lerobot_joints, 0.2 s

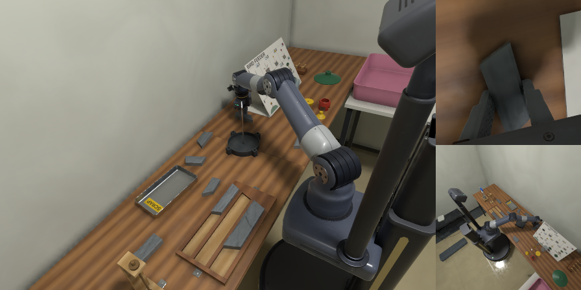R joints 33 72 33 -3 73 -36, 609 -370 22, 1 -6 -100, 6 -100 6, 36. Torso joints 464. Base. Camera -21 684 866, 47 -60 -64, -83 -55 -10
{"j1.pos": 33.1, "j2.pos": 71.7, "j3.pos": 33.4, "j4.pos": -2.7, "j5.pos": 72.8, "j6.pos": -35.6, "grip.pos": 33, "t1.pos": 463.6, "forward.pos": 0.0, "left.pos": 0.0, "turn_left.pos": 0.0}

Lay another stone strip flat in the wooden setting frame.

{"j1.pos": 33.0, "j2.pos": 71.0, "j3.pos": 33.5, "j4.pos": -2.7, "j5.pos": 73.4, "j6.pos": -35.6, "grip.pos": 1, "t1.pos": 463.7, "forward.pos": -0.1, "left.pos": -0.2, "turn_left.pos": 0.0}
